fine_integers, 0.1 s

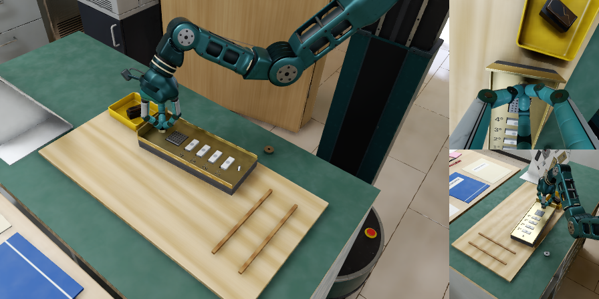R 505 -349 920, 0 -1 -100, -97 25 0, 3, tips 0 -10 152, 9 5 152, -8 5 152. Base. Camera 1028 234 1591, -58 -42 -70, -62 79 4
50495,-34862,92036,19177,-24835,93,324,0,-968,15175,902,520,15191,-837,483,15178,0,0,0

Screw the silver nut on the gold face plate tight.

50493,-34872,93023,23983,-20178,-10,850,0,-1331,15332,1020,631,15339,-996,617,15327,-1,1,-2
